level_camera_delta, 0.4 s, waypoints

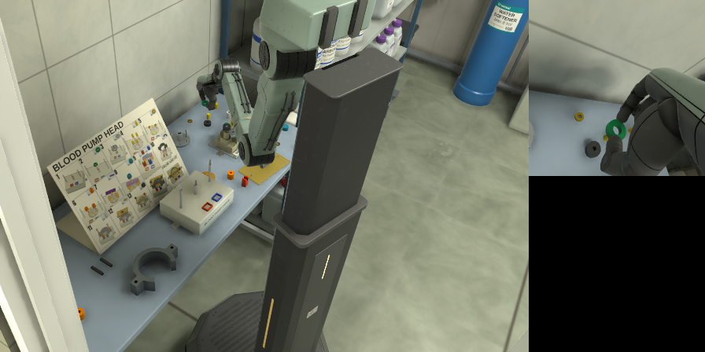R -108 1151 1622, -1 100 3, -46 -3 89, 12, tips 22 34 129, 23 77 130, 8 54 76, -13 52 68. Base. Camera 1257, 7 68 73, 100 -10 0

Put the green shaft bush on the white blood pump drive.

R443455357499448500488t500504498i501494497m500499501r500500500 B500500500
